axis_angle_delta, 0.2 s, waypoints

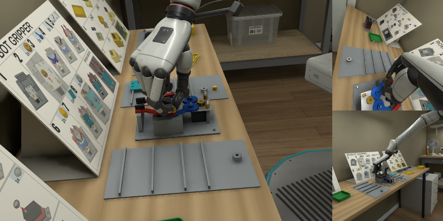R 684 50 861, 0 0 -100, 87 50 0, 0, tips 24 52 154, 26 78 157, 9 64 89, -14 61 79, -31 59 72. Camera 914 695 1255, -28 -82 -50, -93 36 -9

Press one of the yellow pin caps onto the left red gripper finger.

position: 0.0 0.0 -0.5; rotation: 0.44 -0.12 0.89 0.5; thumb: 0.1 0.4 -0.2; index: 0.1 -0.3 -0.3; middle: 0.0 -0.1 0.0; ring: 0.0 0.0 0.0; little: 0.1 -0.1 0.2
